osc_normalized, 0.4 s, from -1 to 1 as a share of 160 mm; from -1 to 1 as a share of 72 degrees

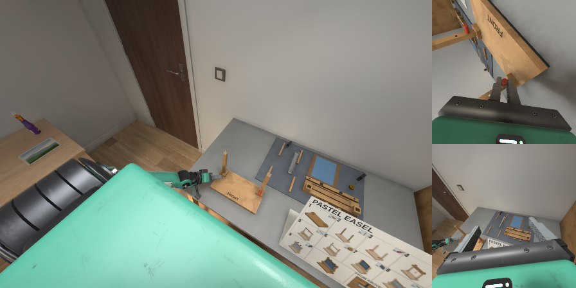R 439 -359 608, 82 38 -43, 43 -90 2, 110. L 484 255 68, 71 -54 -46, 1 65 -76, 13. Base. Head 32 50. Camera 118 41 864, 54 34 -77, 53 -85 0

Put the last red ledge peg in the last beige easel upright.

[0.000, 0.000, 0.000, 0.000, 0.000, 0.000, -1.00, 0.048, 0.000, -0.003, 0.000, 0.000, 0.000, 1.00, 0.000, 0.000, 0.000, 0.000, 0.000]
